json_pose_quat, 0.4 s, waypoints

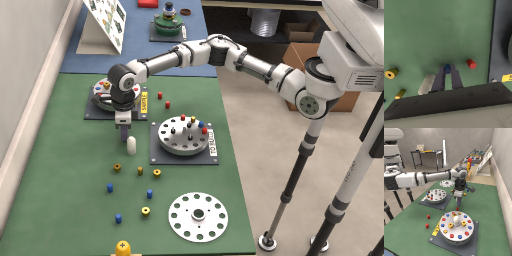R 828 -37 886, 0 0 -100, 4 -100 0, 14. Base. Camera 743 895 1729, -11 -75 -65, -99 7 8
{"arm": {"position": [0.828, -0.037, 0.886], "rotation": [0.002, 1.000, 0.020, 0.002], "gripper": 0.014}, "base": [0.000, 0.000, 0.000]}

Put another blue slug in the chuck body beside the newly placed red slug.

{"arm": {"position": [0.810, -0.041, 0.927], "gripper": 0.000}}
